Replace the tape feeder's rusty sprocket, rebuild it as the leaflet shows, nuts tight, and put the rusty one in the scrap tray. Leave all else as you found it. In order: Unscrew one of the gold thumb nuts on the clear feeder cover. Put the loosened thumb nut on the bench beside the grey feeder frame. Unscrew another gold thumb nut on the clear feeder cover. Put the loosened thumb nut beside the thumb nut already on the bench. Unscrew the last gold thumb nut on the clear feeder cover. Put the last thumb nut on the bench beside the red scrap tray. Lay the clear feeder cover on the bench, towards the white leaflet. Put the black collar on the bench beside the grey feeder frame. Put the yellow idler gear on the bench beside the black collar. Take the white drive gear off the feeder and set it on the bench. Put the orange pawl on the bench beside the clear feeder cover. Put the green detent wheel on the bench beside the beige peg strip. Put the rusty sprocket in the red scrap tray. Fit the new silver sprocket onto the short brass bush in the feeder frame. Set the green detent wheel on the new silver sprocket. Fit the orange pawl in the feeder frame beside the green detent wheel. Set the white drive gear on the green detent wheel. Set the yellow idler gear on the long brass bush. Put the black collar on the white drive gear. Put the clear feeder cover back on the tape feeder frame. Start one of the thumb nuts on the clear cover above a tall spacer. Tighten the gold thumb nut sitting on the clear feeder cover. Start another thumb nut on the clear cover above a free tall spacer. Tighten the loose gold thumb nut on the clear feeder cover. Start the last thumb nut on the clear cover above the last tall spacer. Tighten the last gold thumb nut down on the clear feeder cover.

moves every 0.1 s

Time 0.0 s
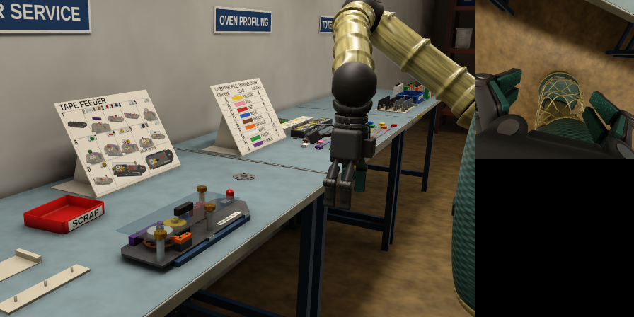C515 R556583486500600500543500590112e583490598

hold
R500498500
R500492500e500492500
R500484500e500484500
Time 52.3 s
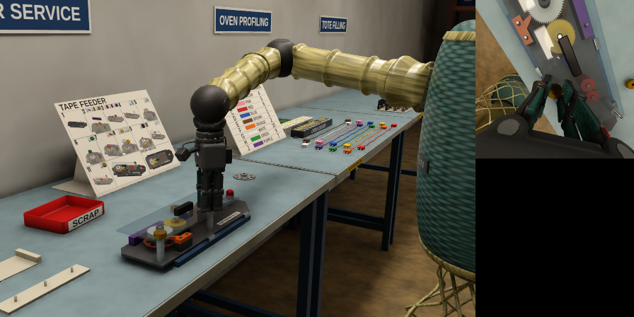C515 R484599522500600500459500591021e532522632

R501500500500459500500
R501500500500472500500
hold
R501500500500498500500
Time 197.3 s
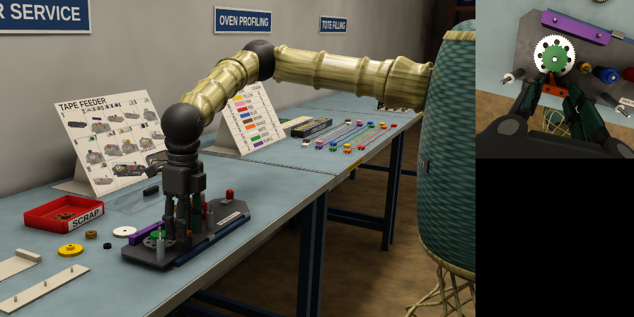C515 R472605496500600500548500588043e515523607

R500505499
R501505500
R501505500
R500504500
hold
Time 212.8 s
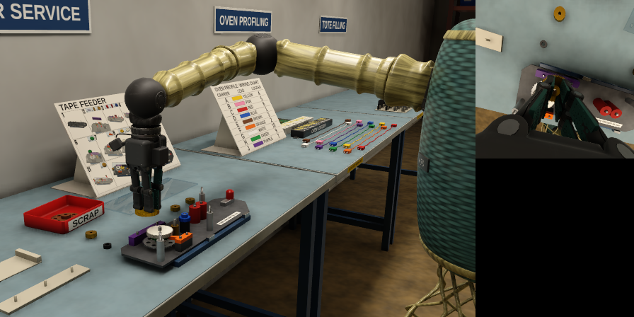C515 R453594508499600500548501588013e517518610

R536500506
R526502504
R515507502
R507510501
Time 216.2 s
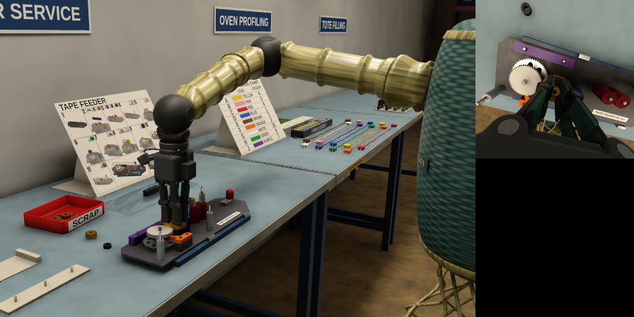C515 R465603511500600500548500588013e520520616

hold
hold
R500499500
R501494500
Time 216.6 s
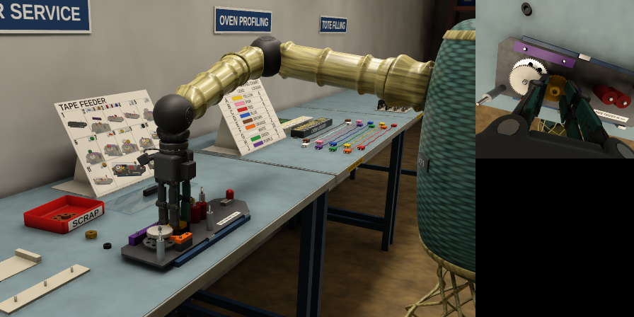C515 R465603511500600500548500588030e520520616

R500489500
R496485499
R491484499
R483491498
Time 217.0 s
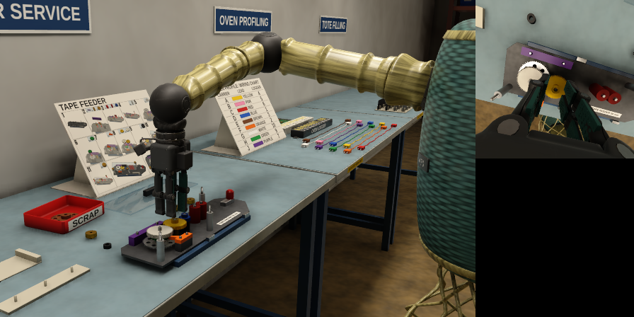C515 R463596511500600500548500588030e520518615

R474498497500500499500
R463503495
R455504494
R453504494e484509475
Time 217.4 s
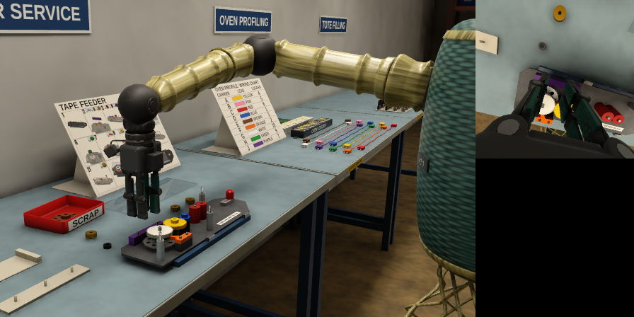C515 R446598508501600500548499588030e515519607

R454504495e485510475
R459508496e486509475
R467513496e488511478
R479521497
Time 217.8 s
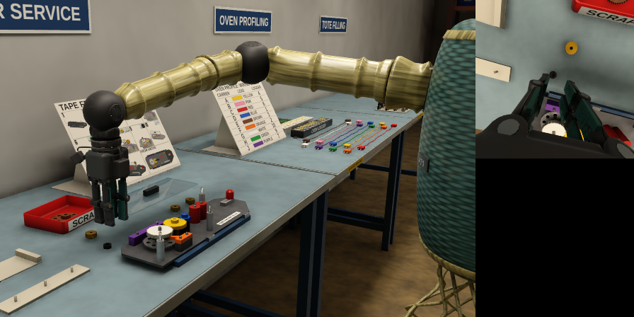C515 R430602505502600500548499588030e509524595

R489527499
R495524500
R499516500
R501507499
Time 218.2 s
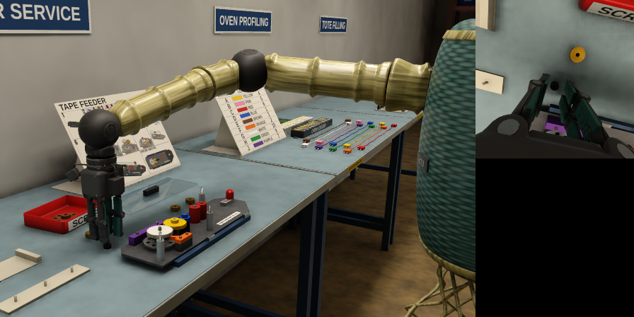C515 R428611505501600500548500588030e508529592

hold
hold
hold
hold
R500505500
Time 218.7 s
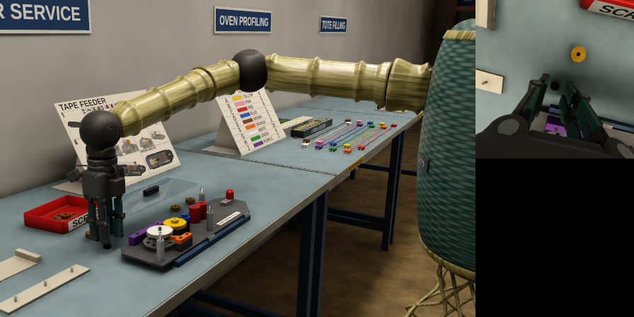C515 R428611505501600500548500588030e508529593

R500510500500500501500
R500513500
R500512500
R500507499
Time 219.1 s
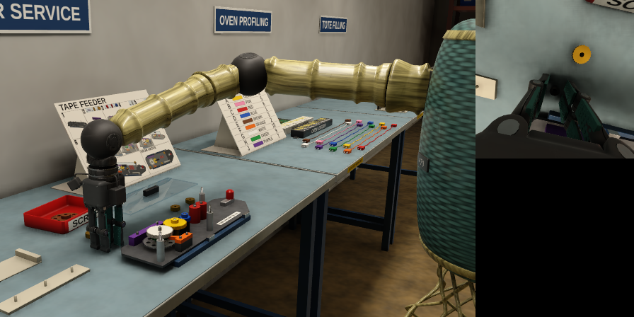C515 R428617505500600500548500588030e507531592

hold
hold
hold
R501500500500500500479
hold
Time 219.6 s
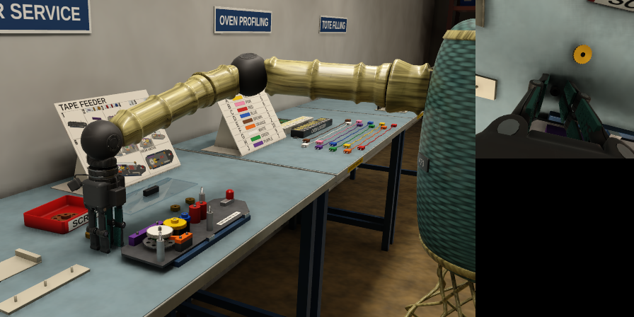C515 R428617505500600500548500588030e507532592

hold
hold
hold
hold
R500493500
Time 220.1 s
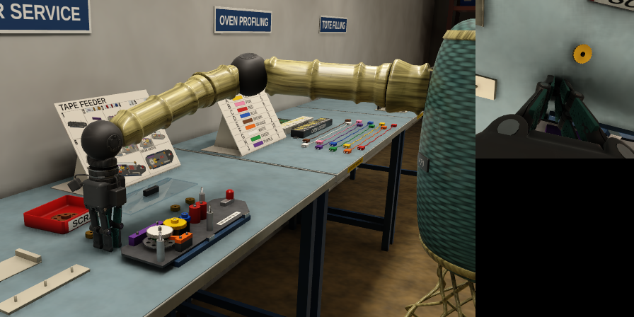C515 R428617505500600500548500588013e507532592

R500485500500500500490
R500477500
R501472499
R506468498
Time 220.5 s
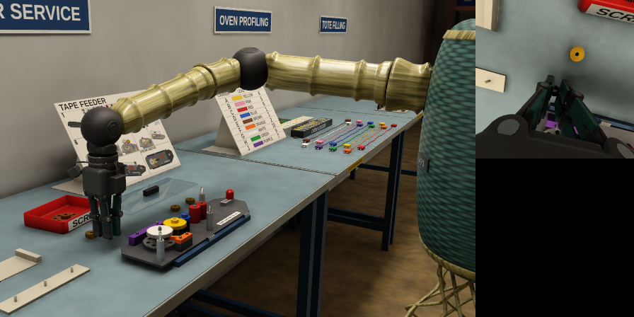C515 R428608505500600500548501588013e508527593

R514468496
R526477494
R536487491
R544494489e509493516
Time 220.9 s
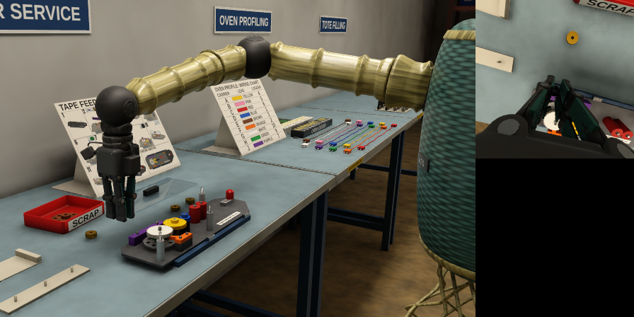C515 R439598503499600500548501588013e511520598

R547494488e509495516
R542496490e507497512
R532500492
R519506495
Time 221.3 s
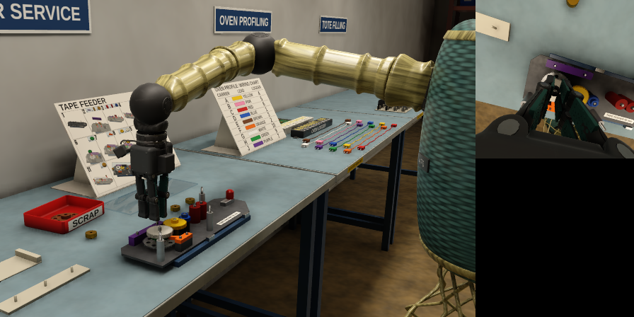C515 R456596500499600500548501588013e514518604

R509509497
R503507499
hold
hold
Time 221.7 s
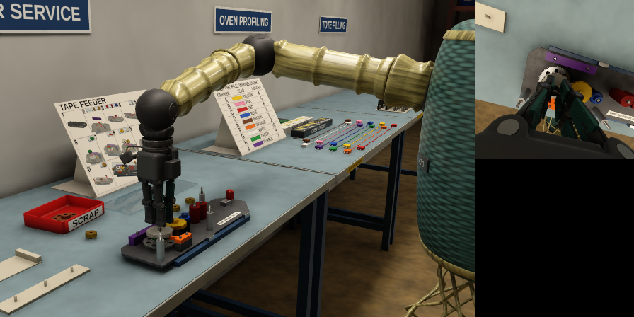C515 R459599499500600500548500588013e514519605

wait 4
R501501500
R501503500
R501505499
R500505499
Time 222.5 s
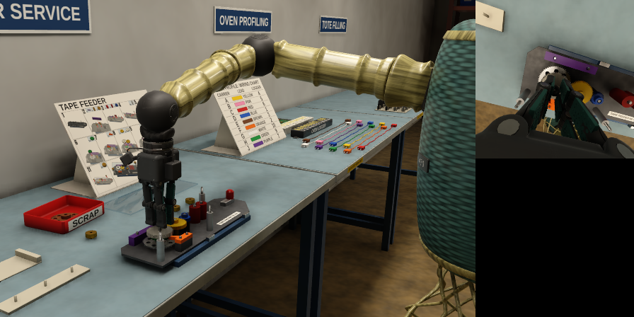C515 R459600499500600500548500588013e514519605

R500505500
R500505500
R501505500
R501505499
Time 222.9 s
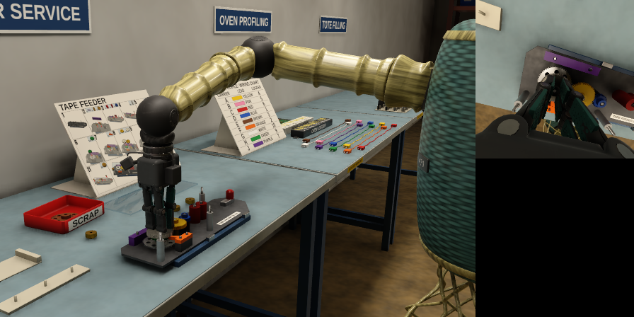C515 R459602499500600500548500588013e514520604

R500505499
R500504500
R500505500
hold
R500500500
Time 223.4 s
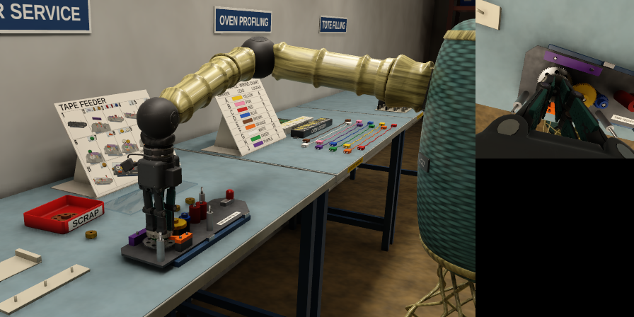C515 R459603499500600500548500588013e514521604

hold
hold
hold
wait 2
R500500500500500500517
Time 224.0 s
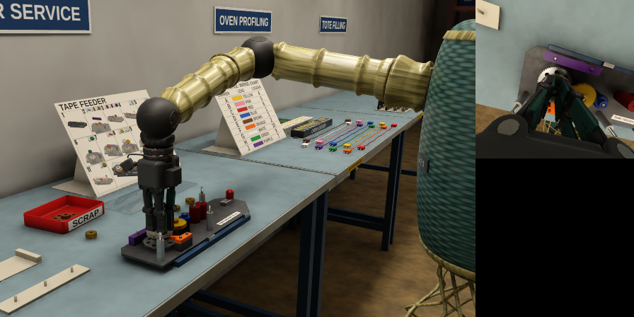C515 R459603499500600500548500588013e514521604

hold
hold
R500500500
R500494500
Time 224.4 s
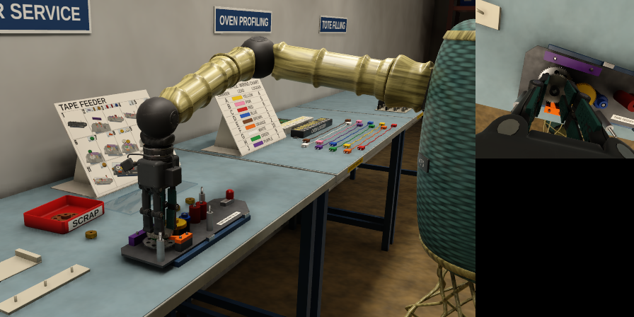C515 R459603499500600500548500588030e514521604

R500487501
R499483504500503500500
R498485510500508499500
R496491522500512499500
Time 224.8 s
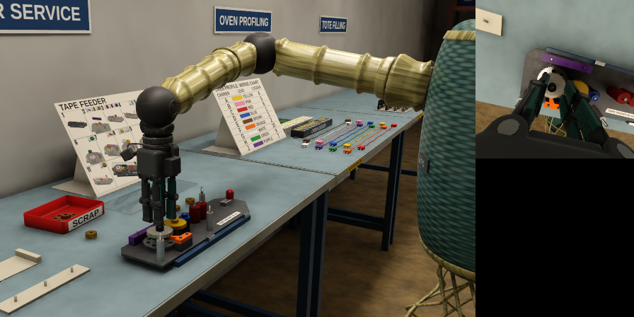C515 R458597501500600500553500585030e515517606

R494498534500515500500
R493501544500518500500
R491502551501521500500
R490502553501523500500e521503529
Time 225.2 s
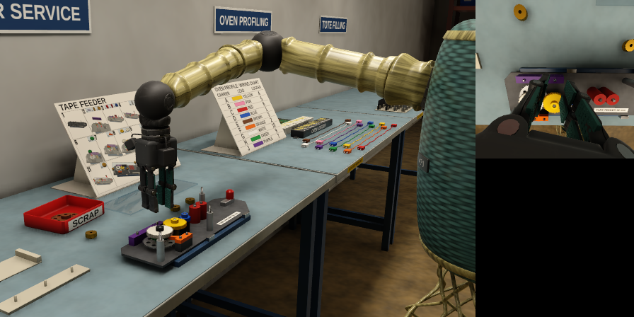C515 R454597520500600500574500567030e522517617

R490501553500523500500e522505529
R490501554500523500500e522503527
R490501554501523500500e521502524
R491502554501523500500
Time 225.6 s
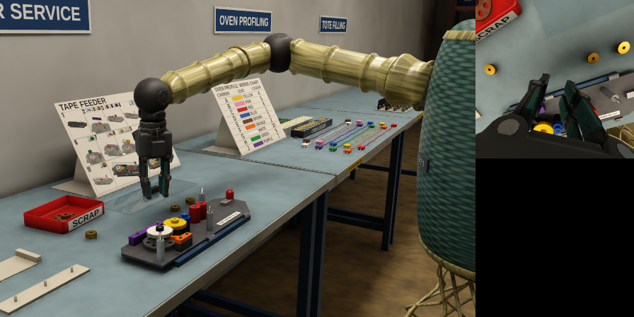C515 R449597543500600499593500537030e531518630

R491502554501523500500
R490501554500523500500
R490501553500523500500
R491501553501523500500
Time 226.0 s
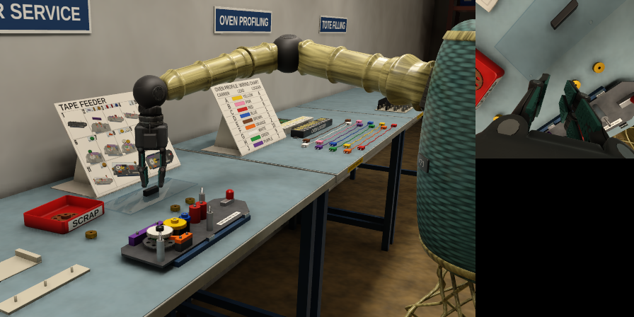C515 R443598567501600499600499503030e539519638

R491501553501522500500
R491501551501521501500e513505512
R491503547501520501500e511506510
R493511539501519500500e506507506
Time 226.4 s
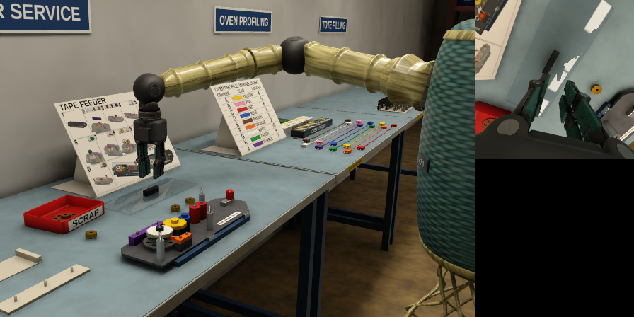C515 R438599590500600499595500470030e544521644

R495517529501516500500
R497519516501512500500
R499516505500508500500
R500508500
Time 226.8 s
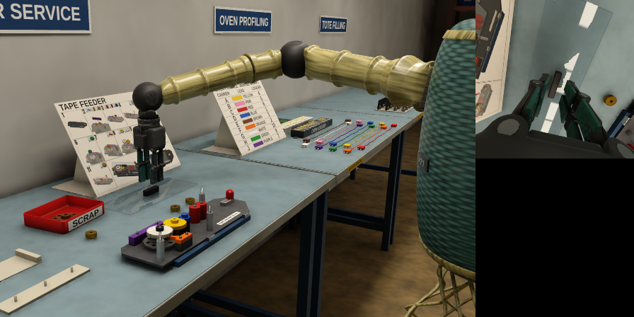C515 R436607598501600499588499452030e545524644

R500501499501501501500
hold
hold
hold
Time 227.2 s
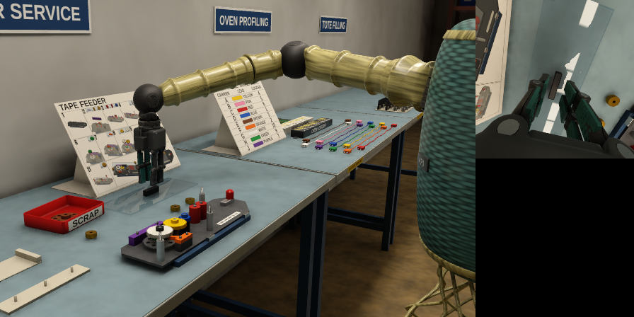C515 R436607598500600500587500451030e545524644

R500503499
R500508499
R500512499
R500514499
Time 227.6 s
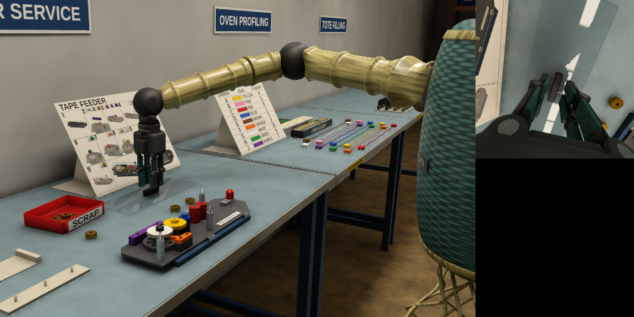C515 R436610598500600500587500452030e544525644

R500513499
R500509499
R500504499
hold
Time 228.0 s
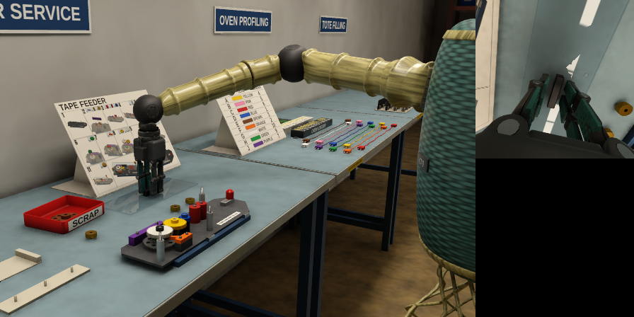C515 R436615598500600500587500452030e544527644

hold
R500499499500500500478
hold
hold
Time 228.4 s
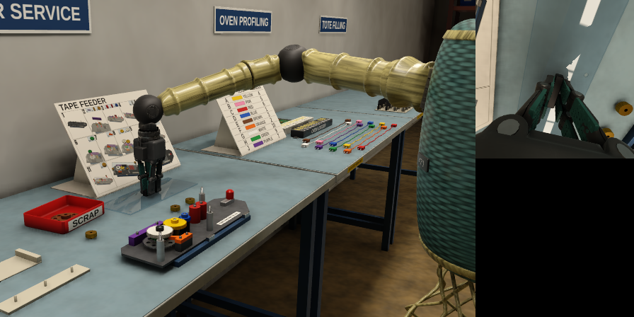C515 R436615598500600500587500452014e543527644

hold
hold
hold
R500493500
R500486500
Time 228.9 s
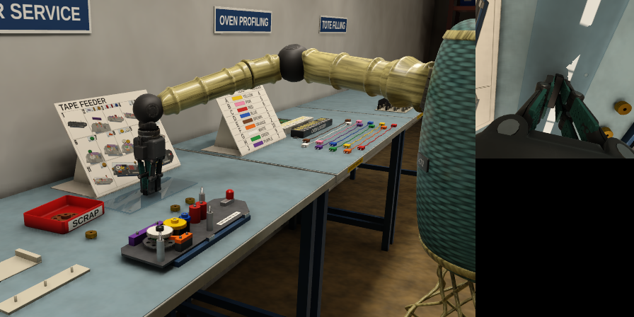C515 R436613598500600500587500452014e544527644

R500477499
R501470498
R502464496
R503462491
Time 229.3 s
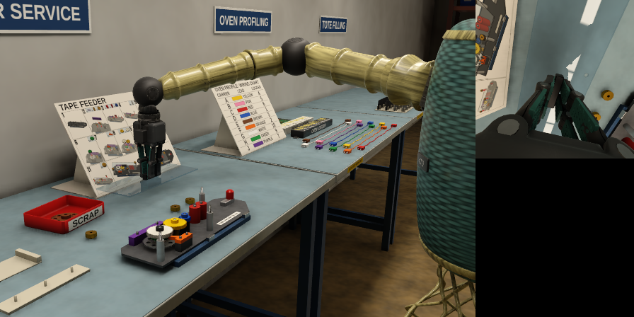C515 R436600597500600500587500452014e545522644

R507468478e502491500
R512477467e500494499
R516488458e498493497
R517494453
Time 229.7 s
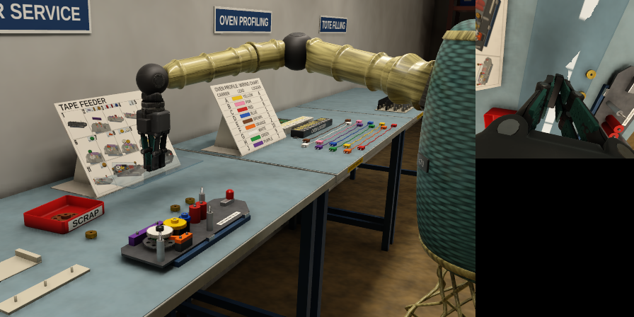C515 R442592582500600500587500452014e546518644

R518497451
R518497450
R519497450
R519497450
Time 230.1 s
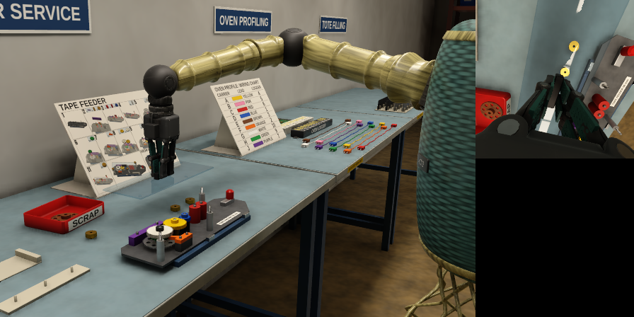C515 R452591561500600501587500451014e542514640

R518497449
R518497449e485498486
R518497450499500500500
R519497451
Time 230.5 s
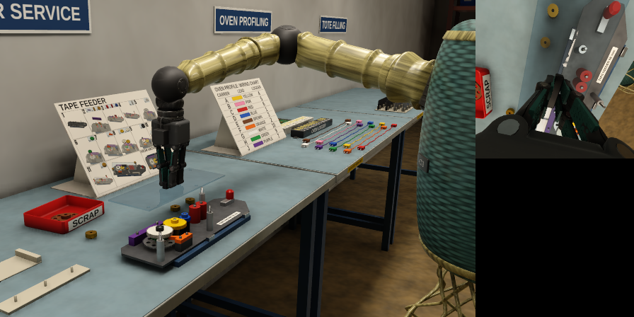C515 R461590539500600500587500451014e536512634

R518497452
R517498454
R514499463
R510501473
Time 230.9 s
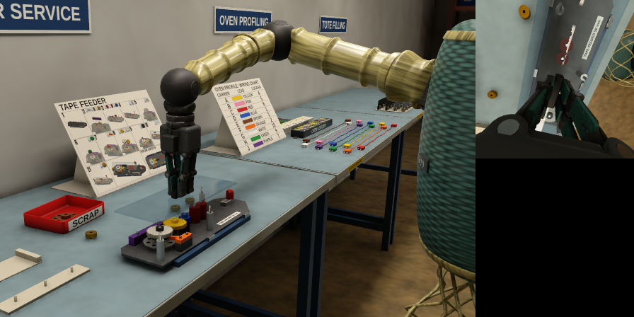C515 R468590522500600500587500451014e529509625

R506505484
R503509493
R501506498
hold
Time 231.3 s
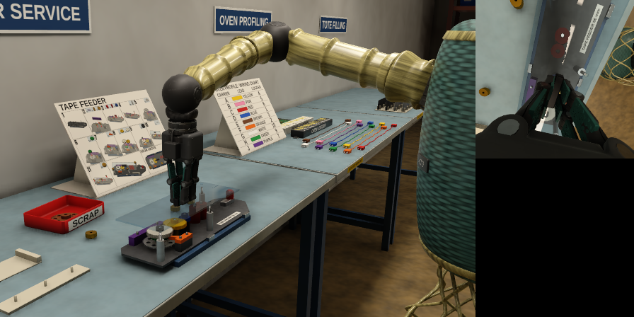C515 R469593519500600500587500452014e527510622

hold
hold
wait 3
R501500500
R500502500
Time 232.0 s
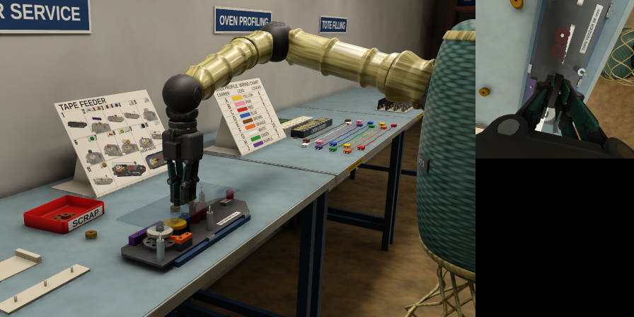C515 R469593519500600500587500452014e527510622

R500503500
R500503499
R500504499e499506501
R500504500
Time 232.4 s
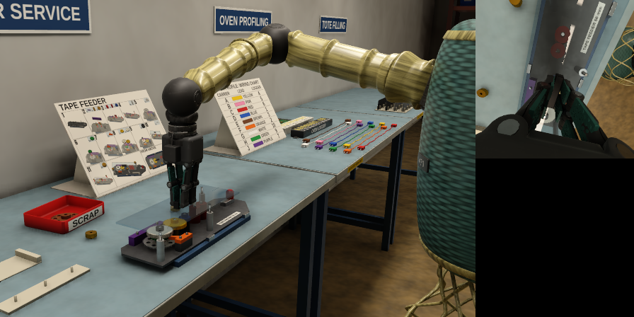C515 R469595519500600500587500452014e527512622

R500504500
R501504500
R501504499
R500504499
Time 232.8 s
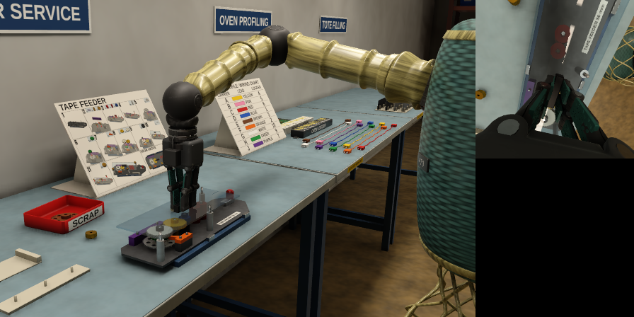C515 R469597519500600500587500452014e526513622

R500504500
R500504500
R501504500
R501504499
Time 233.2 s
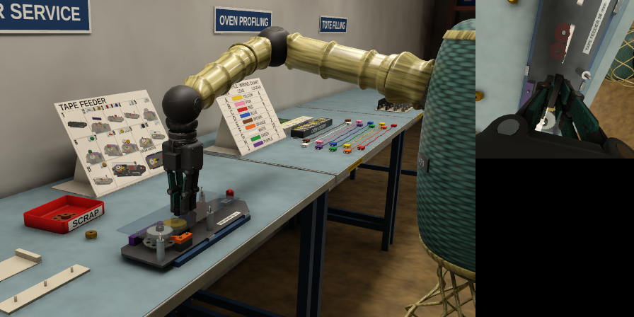C515 R469599519500600500587500452014e526514622

R500499500
R500499500
hold
hold
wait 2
